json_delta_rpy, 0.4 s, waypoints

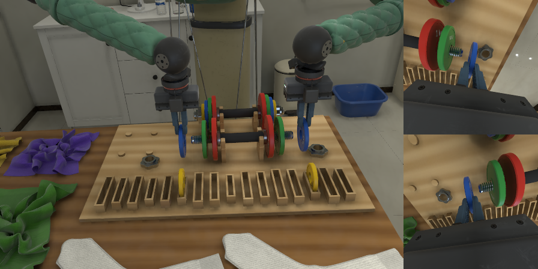R 739 116 120, 0 0 -100, -27 96 0, 10. L 647 434 126, 0 0 -100, -28 96 0, 10. Camera 1484 443 613, -79 -29 -54, -30 95 -7

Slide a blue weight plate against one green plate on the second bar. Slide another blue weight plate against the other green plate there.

{"right": {"position": {"x": -15.8, "y": 13.7, "z": -3.4}, "rotation": {"roll": 0.0, "pitch": 0.1, "yaw": 0.0}, "grip": 0.00}, "left": {"position": {"x": -7.1, "y": -21.1, "z": -7.1}, "rotation": {"roll": -0.1, "pitch": 0.2, "yaw": 0.0}, "grip": 0.00}}
